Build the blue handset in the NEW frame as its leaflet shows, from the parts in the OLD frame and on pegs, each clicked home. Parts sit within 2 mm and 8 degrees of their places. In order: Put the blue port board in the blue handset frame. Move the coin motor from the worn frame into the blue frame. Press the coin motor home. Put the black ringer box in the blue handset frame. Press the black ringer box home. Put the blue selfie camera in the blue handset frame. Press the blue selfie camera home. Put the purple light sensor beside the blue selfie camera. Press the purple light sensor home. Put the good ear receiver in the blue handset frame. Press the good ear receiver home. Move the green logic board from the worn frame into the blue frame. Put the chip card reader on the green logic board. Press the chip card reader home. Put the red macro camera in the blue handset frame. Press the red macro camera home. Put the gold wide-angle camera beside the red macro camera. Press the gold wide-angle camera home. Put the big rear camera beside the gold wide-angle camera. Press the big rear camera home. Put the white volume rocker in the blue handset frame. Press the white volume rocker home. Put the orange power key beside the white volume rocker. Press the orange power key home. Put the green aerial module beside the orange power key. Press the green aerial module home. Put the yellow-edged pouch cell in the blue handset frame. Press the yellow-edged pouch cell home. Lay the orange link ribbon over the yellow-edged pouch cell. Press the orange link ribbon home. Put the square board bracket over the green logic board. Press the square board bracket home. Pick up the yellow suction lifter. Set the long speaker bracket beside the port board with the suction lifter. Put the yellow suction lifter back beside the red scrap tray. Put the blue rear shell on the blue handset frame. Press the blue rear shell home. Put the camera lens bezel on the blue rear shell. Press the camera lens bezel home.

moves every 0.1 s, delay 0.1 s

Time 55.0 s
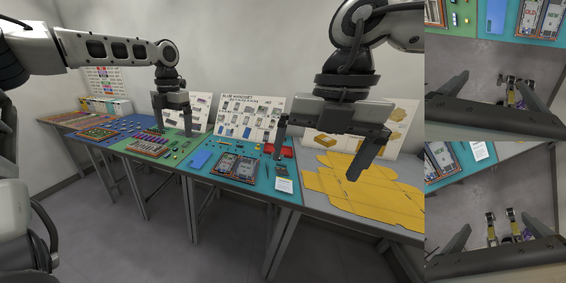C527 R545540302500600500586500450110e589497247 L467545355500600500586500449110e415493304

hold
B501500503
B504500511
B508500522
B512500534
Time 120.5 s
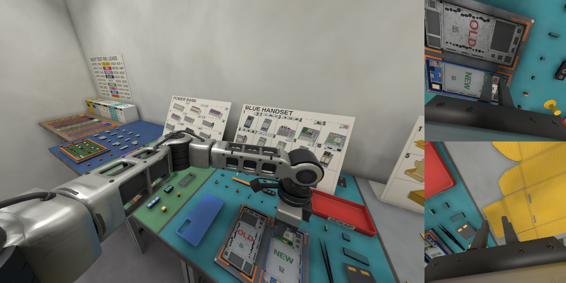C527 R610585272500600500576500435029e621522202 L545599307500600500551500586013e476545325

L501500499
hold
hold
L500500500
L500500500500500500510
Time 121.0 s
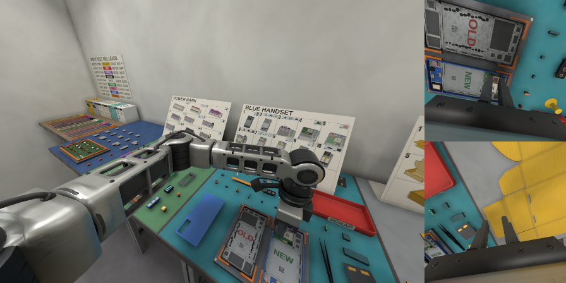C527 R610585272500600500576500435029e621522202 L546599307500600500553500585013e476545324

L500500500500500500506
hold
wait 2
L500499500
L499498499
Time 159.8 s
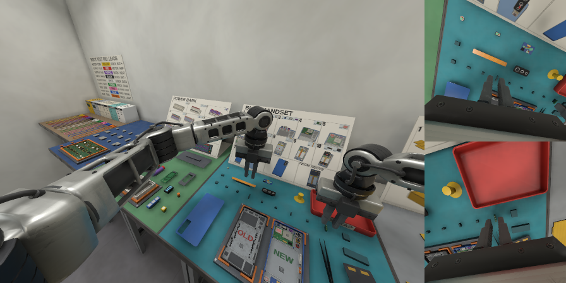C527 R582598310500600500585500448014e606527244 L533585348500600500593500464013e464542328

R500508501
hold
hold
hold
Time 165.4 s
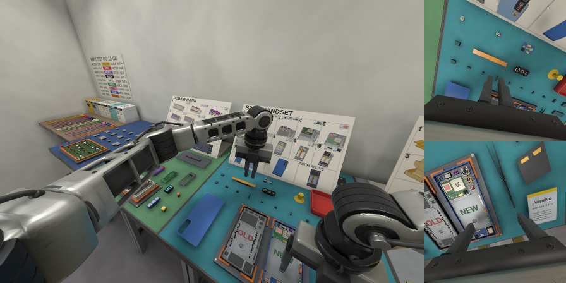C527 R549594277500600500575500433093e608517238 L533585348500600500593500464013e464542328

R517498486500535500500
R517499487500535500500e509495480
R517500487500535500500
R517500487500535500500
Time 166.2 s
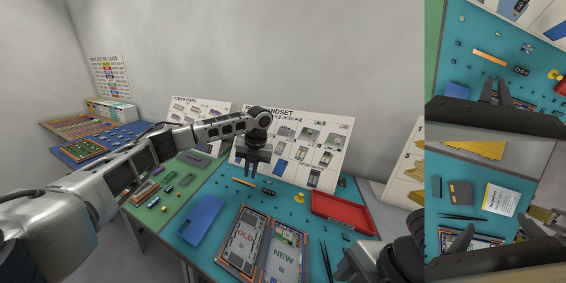C527 R563593266500600500487500401093e616517221 L533585348500600500593500464013e464542328

R515503489500528500500e504502482
R511506492500521500500e502501488
R506508495500513500500
R502506498
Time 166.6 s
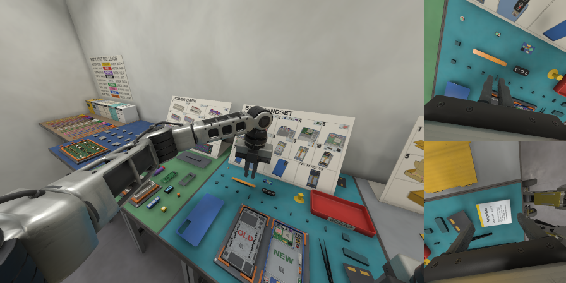C527 R569595261500600500449500414093e618518213 L533585348500600501593500464013e464542328

R501503499
R500501500500500499500
hold
hold
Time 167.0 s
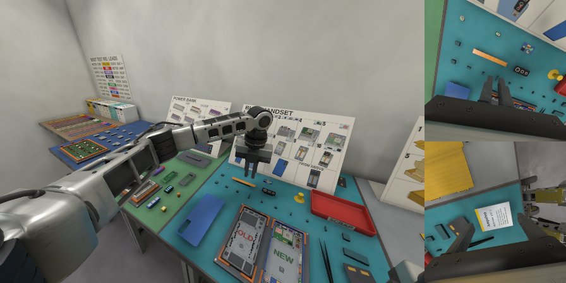C527 R570596261500600500444501417093e618519213 L533585348500600501593500464013e464542328

hold
R501507500
R501513500
R501512500500499501500
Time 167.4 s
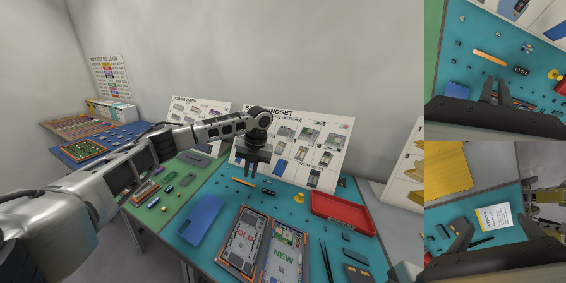C527 R570598261501600500444501417093e619520213 L533585348500600501593500464013e464542328

R500507500
R500503500500500500500
R500501500
hold
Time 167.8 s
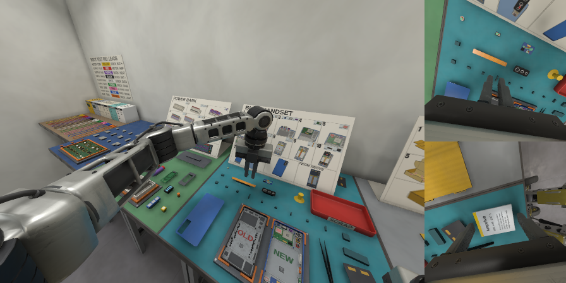C527 R570601261500600500445500416093e619521214 L533585348500600501593500464013e464542328

hold
R500500500500500500480
hold
hold
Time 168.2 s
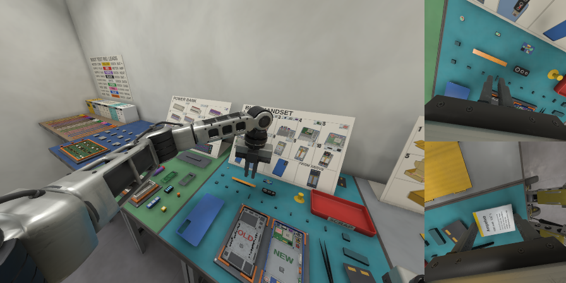C527 R570601261500600500445500417078e619521214 L533585348500600501593500464013e464542328

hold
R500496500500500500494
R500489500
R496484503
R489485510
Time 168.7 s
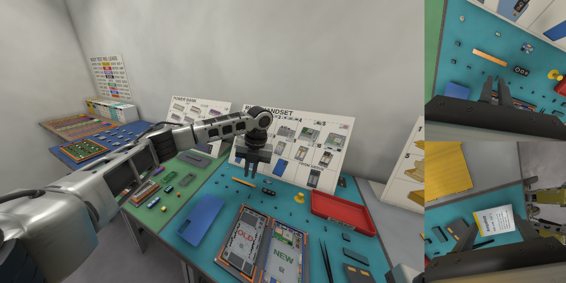C527 R569597261500600501445500417078e619520213 L533585348500600501593500464013e464542328

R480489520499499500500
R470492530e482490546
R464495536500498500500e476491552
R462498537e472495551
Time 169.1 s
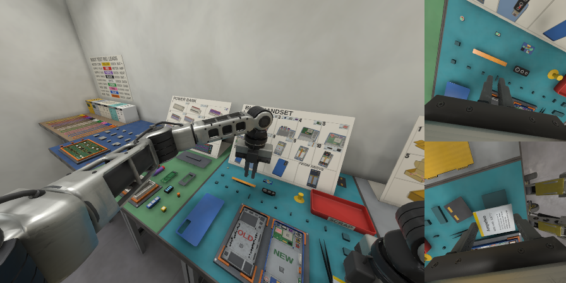C527 R558593273500600499446500416079e612515231 L533585348500600501593500464013e464542328

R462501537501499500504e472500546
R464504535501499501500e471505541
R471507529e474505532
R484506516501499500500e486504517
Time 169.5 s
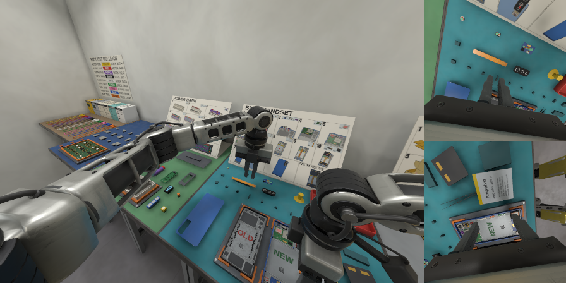C527 R543595287500600500448500415073e599516248 L533585348500600501593500464013e464542328

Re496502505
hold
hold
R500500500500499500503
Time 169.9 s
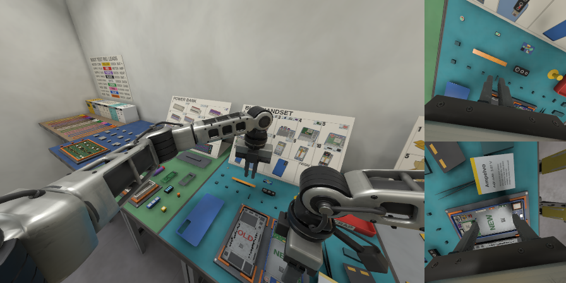C527 R542596288500600500448500414073e598517250 L533585348500600501593500464013e464542328

R502497498499493499500
R506495495499485498500
R511495491499475497500
R514496489498466495500
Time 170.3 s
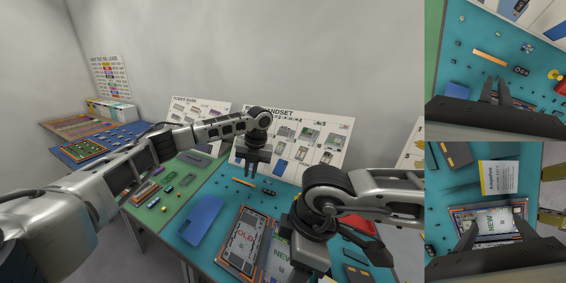C527 R544594287502600500462501408076e599517249 L533586348500600500593500464013e464542328

R515497488499462494500
R515499488500461494500
R516500487500461494500e508494488
R516500487501461494500e507494487
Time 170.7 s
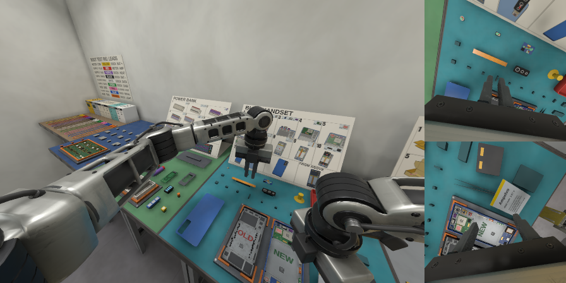C527 R551594281511599503524500403076e603515244 L533586348500600500593500464013e464542328

R515500487502462494500e511495483
R515501487502462495500e513497480
R513502489503466496500
R511503491503472496500
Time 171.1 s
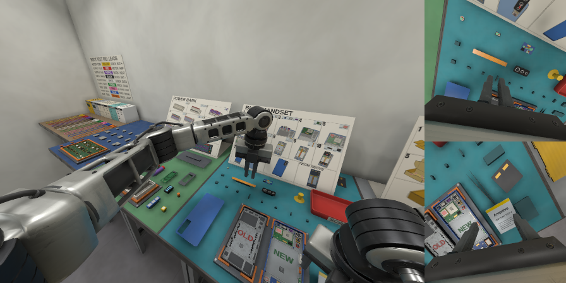C527 R557594276514598514571500429076e608514236 L533585348500600500593500464013e464542328

R507505494502481497500
R504506497501490499500
R501504499500496500500
hold
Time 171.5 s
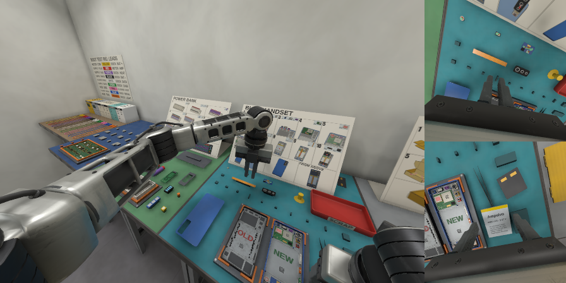C527 R559596274513597519583500444076e611515232 L533585348500600501593500464013e464542328

R500501500
hold
R500500500
hold
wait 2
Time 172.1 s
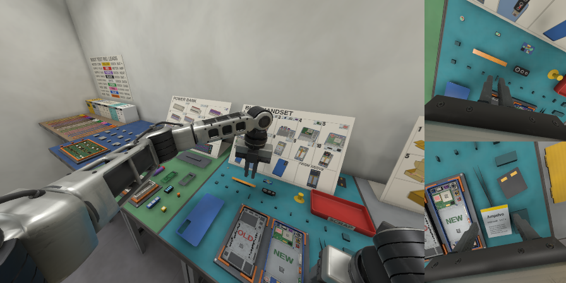C527 R559596274513597519583499444076e611515232 L533585348500600501593500464013e464542328

R502499502499501501495
R504499504498501502500
R505500504498501502500
R503501502
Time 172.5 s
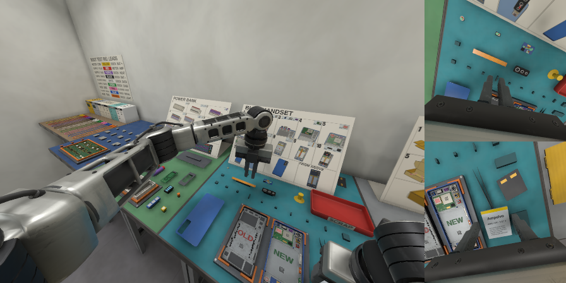C527 R560596275512598517582500443071e611515231 L533585348500600501593500464013e464542328

hold
hold
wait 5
R500507500500500501500
R501513500499500502500
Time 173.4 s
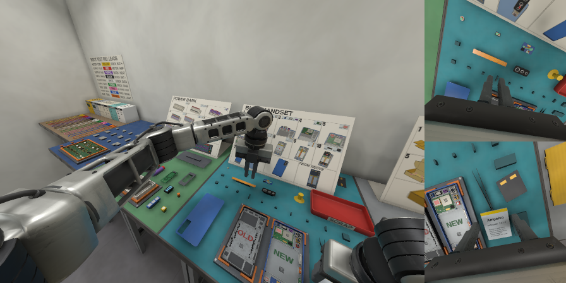C527 R561596275511598516582500443071e611516231 L533585348500600501593500464013e464542328

R501512500
R500507500
hold
hold
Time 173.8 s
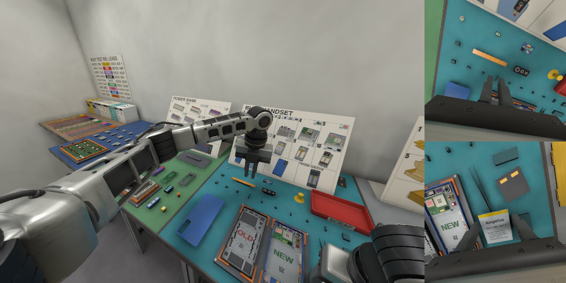C527 R561600275510598515582501443071e612518232 L533585348500600501593500464013e464542328

hold
R500500500500500500483
hold
hold
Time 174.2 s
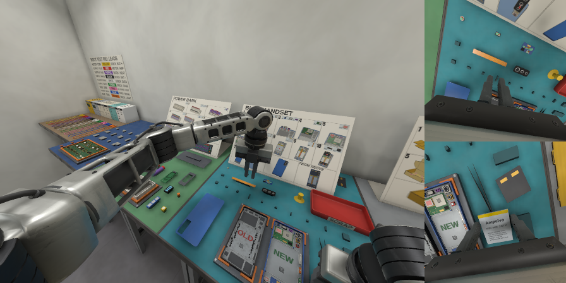C527 R561600275510598515582501443061e612518232 L533585348500600501593500464013e464542328

hold
R500497501
R500491501500500500492
R497486503
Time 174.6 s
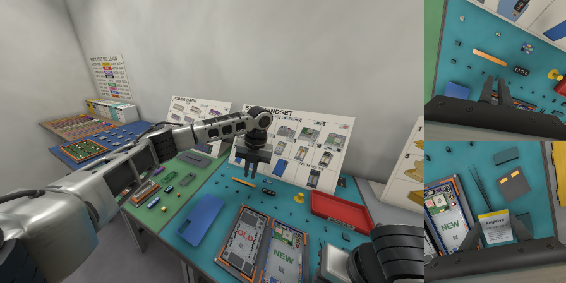C527 R561599276510598515582501443061e612518231 L533585348500600500593500464013e464542328

R491485507498499501500
R483488516495498503500
R474492526493497504500e481497530
R469497530493497505500e475500536
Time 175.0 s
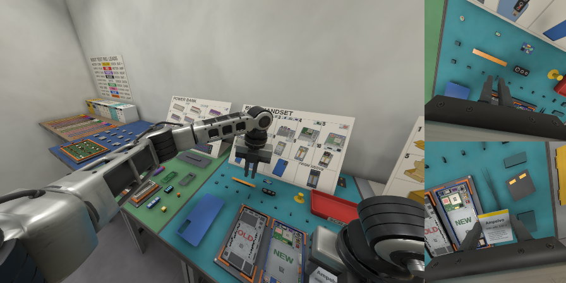C527 R554594282506599509583500445061e607515238 L533585348500600501593500464013e464542328

R468500530493497505500
R474505524494497504500
R482508517496498503500
R491510509
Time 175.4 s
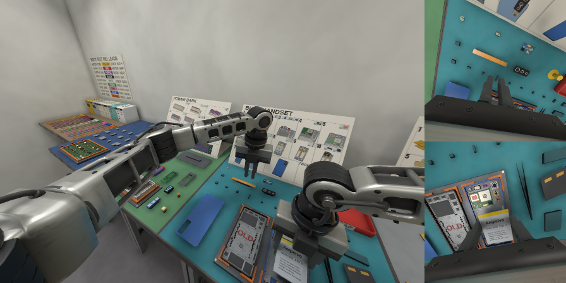C527 R544595292501600501585500448061e599517249 L533586348500600501593500464013e464542328

R497508504
R499507501500499500500
R500505500
R500503500500500500500
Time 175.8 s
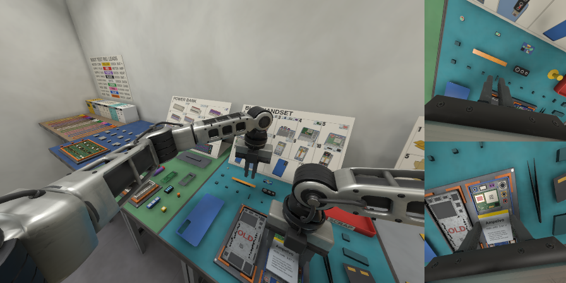C527 R542598293500600500586500449061e597520252 L533586348500600501593500464013e464542328

hold
hold
R500500499500500500510
R500500499500500500506
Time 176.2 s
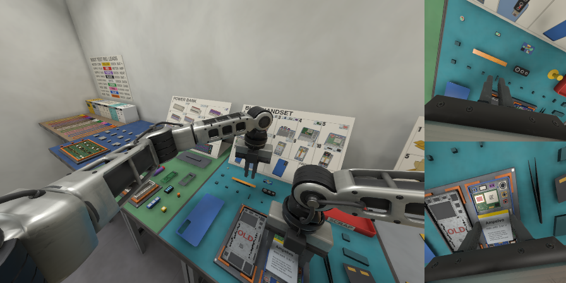C527 R542599293500600500586500449071e597521252 L533586348500600501593500464013e464542328

hold
hold
R499499501
R491499503
R482499506
